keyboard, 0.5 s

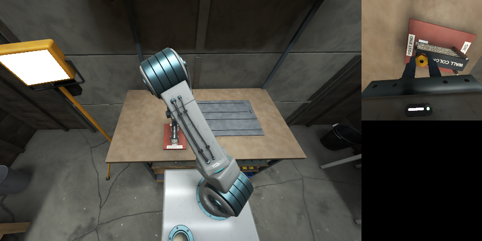R -43 696 492, 0 100 0, 32 0 -95, 26. Base. Camera 795, 0 81 59, 100 0 0

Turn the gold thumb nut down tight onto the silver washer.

> k1 e59 x26
